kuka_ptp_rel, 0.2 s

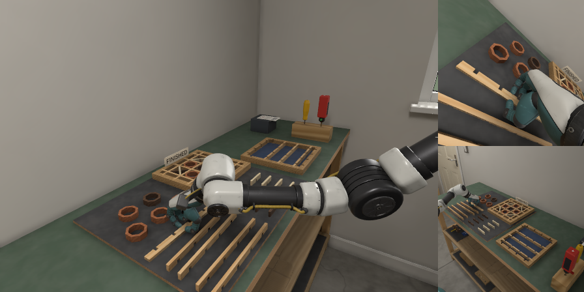R joints 36 20 57 -7 -63 40, 585 -487 7, 0 -1 -100, 69 -72 1, 5, tips 18 32 106, 18 61 108, 6 43 68, -9 40 60, -21 39 55. Torso joints 396. Base. Camera 601 87 469, -19 -91 -36, -98 21 -2

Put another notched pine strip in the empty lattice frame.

GRIP(0.0)
SET_middle({middle_x 0.0, middle_y 1.0, middle_z -2.3})
SET_ring({ring_x -0.9, ring_y 0.8, ring_z -2.2})
SET_little({little_x -0.3, little_y 1.1, little_z -1.7})
